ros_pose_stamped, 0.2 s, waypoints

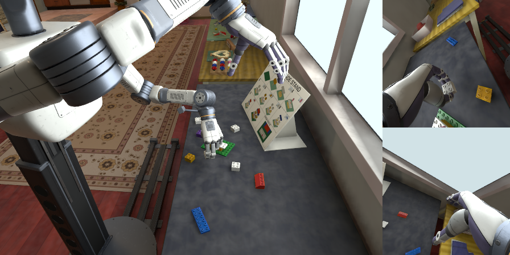R 621 76 491, 0 0 -100, 100 0 0, 96, tips 15 -12 123, 21 106 124, 4 106 125, -13 107 122, -28 104 102. L 451 253 61, 0 0 -100, -49 87 0, 25, tips 15 -27 124, 23 -67 125, 6 -67 125, -10 -40 60, -21 -39 55. Base. Camera 663 -511 734, -28 77 -57, 95 31 -6
right_pose: {position: {x: 0.6205, y: 0.0756, z: 0.4906}, orientation: {x: -0.707, y: -0.707, z: 0.000, w: 0.001}}
right_gripper: {position: 0.0960}
right_thumb: {thumb_x: 0.0149, thumb_y: -0.0120, thumb_z: 0.1231}
right_index: {index_x: 0.0211, index_y: 0.1056, index_z: 0.1242}
right_middle: {middle_x: 0.0039, middle_y: 0.1063, middle_z: 0.1253}
right_ring: {ring_x: -0.0126, ring_y: 0.1067, ring_z: 0.1216}
right_little: {little_x: -0.0281, little_y: 0.1044, little_z: 0.1022}
left_pose: {position: {x: 0.4508, y: 0.2529, z: 0.0610}, orientation: {x: 0.251, y: -0.968, z: 0.001, w: 0.001}}
left_gripper: {position: 0.0255}
left_thumb: {thumb_x: 0.0151, thumb_y: -0.0267, thumb_z: 0.1240}
left_index: {index_x: 0.0233, index_y: -0.0670, index_z: 0.1252}
left_middle: {middle_x: 0.0062, middle_y: -0.0674, middle_z: 0.1248}
left_ring: {ring_x: -0.0096, ring_y: -0.0402, ring_z: 0.0604}
left_little: {little_x: -0.0209, little_y: -0.0392, little_z: 0.0545}
base: {forward: 0.0000, left: 0.0000, turn_left: 0.000}

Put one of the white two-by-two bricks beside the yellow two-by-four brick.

right_pose: {position: {x: 0.6199, y: 0.0763, z: 0.4908}, orientation: {x: -0.707, y: -0.707, z: 0.000, w: 0.000}}
left_pose: {position: {x: 0.4475, y: 0.3132, z: 0.0807}, orientation: {x: 0.380, y: -0.925, z: 0.001, w: 0.000}}
left_gripper: {position: 0.0109}
left_thumb: {thumb_x: 0.0190, thumb_y: -0.0587, thumb_z: 0.1116}
left_index: {index_x: 0.0212, index_y: -0.0498, index_z: 0.1198}
left_middle: {middle_x: 0.0056, middle_y: -0.0523, middle_z: 0.1184}
left_ring: {ring_x: -0.0097, ring_y: -0.0407, ring_z: 0.0576}
left_little: {little_x: -0.0207, little_y: -0.0393, little_z: 0.0532}
base: {forward: 0.0001, left: -0.0002, turn_left: 0.000}
